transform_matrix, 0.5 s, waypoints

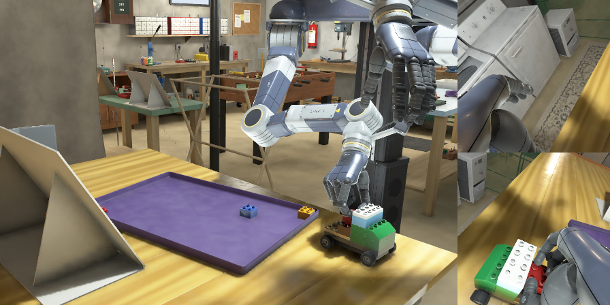R 300 287 1043, 1 32 -95, 99 13 6, 10, tips 18 29 106, 17 65 108, 7 45 63, -10 43 56, -22 42 51. L 406 401 1299, 15 -7 -99, -39 -92 1, 96, tips 15 12 123, 21 -106 124, 4 -106 125, -13 -107 122, -28 -104 102. Base. Camera 1008 854 1426, -54 -80 -27, -83 56 1
right matrix: -0.146 0.989 0.013 0.300 0.936 0.134 0.325 0.287 0.320 0.059 -0.946 1.043; gripper: 0.010; thumb: 0.018 0.029 0.106; index: 0.017 0.065 0.108; middle: 0.007 0.045 0.063; ring: -0.010 0.043 0.056; little: -0.022 0.042 0.051
left matrix: 0.909 -0.391 0.147 0.406 -0.385 -0.920 -0.069 0.401 0.162 0.006 -0.987 1.299; gripper: 0.096; thumb: 0.015 0.012 0.123; index: 0.021 -0.106 0.124; middle: 0.004 -0.106 0.125; ring: -0.013 -0.107 0.122; little: -0.028 -0.104 0.102
base: 0.000 0.000 0.000

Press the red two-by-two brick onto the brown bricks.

right matrix: -0.146 0.989 0.015 0.301 0.938 0.134 0.320 0.287 0.315 0.061 -0.947 1.045; gripper: 0.013; thumb: 0.018 0.027 0.106; index: 0.017 0.067 0.108; little: -0.022 0.042 0.052
left matrix: 0.909 -0.391 0.147 0.406 -0.385 -0.920 -0.068 0.402 0.162 0.005 -0.987 1.299
